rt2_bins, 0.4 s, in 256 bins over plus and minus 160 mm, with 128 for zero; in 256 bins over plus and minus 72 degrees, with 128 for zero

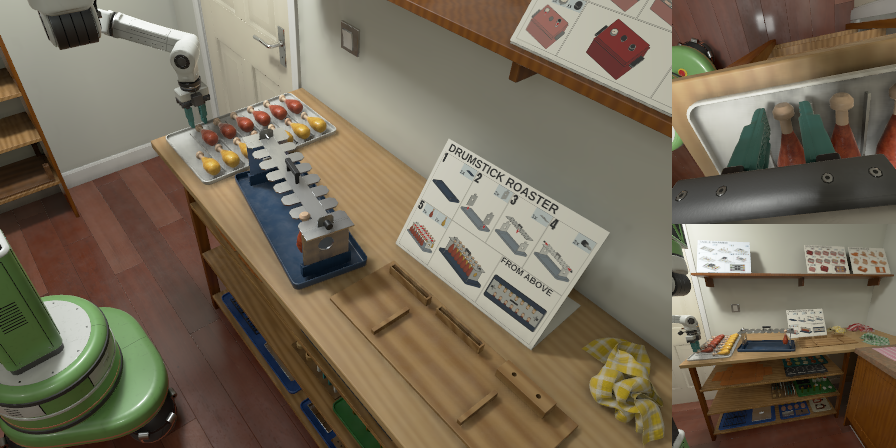R 636 121 943, 0 0 -100, 100 -6 0, 33. Base. Camera 24 -1334 1905, 46 56 -68, 77 -63 0

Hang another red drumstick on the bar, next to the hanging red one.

0 128 128 113 128 128 127 166 128 128 128
